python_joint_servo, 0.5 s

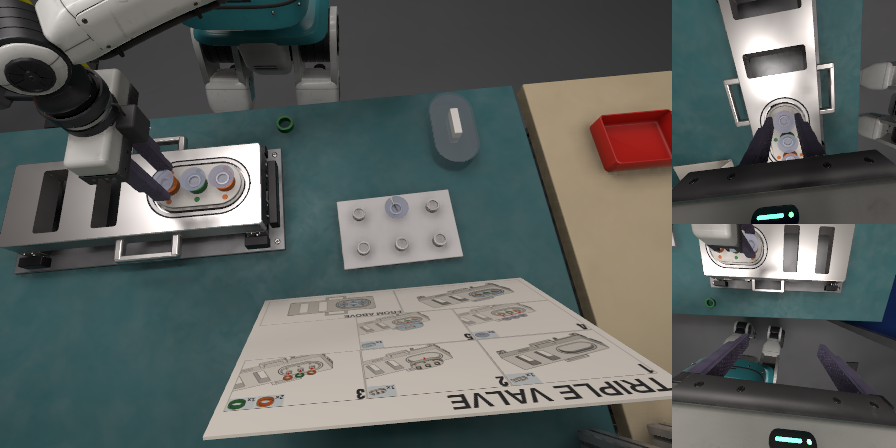R joints 145 47 -105 119 -45 96 -110, 300 -180 1119, 0 0 -100, 0 -100 0, 128. L joints 109 -5 -106 59 -64 85 -23, 503 -63 969, 0 -1 -100, -99 -10 0, 40. Torso joints 325. Base. Camera 751 232 1476, -33 -4 -94, -3 100 -4
right.servo_j([2.539, 0.813, -1.835, 2.077, -0.786, 1.672, -1.927])
right.gripper.move(0.128)
left.servo_j([1.903, -0.095, -1.848, 1.036, -1.126, 1.479, -0.401])
left.gripper.move(0.040)
torso.move(0.325)
base.move(0.000, 0.000, 0.000)

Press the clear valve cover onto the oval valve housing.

left.servo_j([1.914, -0.093, -1.857, 1.040, -1.112, 1.481, -0.404])
left.gripper.move(0.050)
